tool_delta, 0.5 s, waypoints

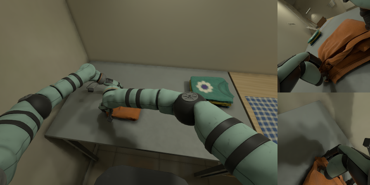R -160 580 330, 23 97 9, -91 18 37, 5, tips 13 32 102, 18 50 105, 3 50 104. L -135 581 467, 18 98 1, -98 18 -4, 1, tips 12 -36 101, 18 -49 104, 3 -50 104. Base. Head 8 46. Camera 596, -1 78 62, 100 1 0

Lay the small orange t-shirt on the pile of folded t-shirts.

R500499503501500500495t505532482i498474487m501486494 L500499502501500501499t505472483i499524489m501513494 B500500500 E500500
